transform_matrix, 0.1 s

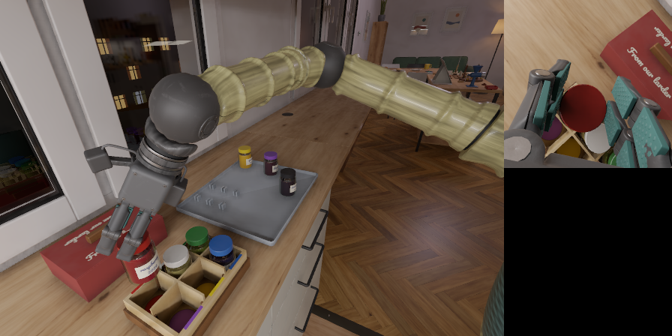R 788 128 1100, 51 23 -83, 42 -91 1, 49. Base. Camera 486 338 1363, 31 -83 -46, -94 -32 -4
matrix: 0.750 0.419 0.511 0.788 0.351 -0.908 0.230 0.128 0.561 0.006 -0.828 1.100; gripper: 0.049
base: 0.000 0.000 0.000

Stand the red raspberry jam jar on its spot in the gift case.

matrix: 0.750 0.420 0.511 0.787 0.350 -0.908 0.231 0.127 0.561 0.006 -0.828 1.087; gripper: 0.034
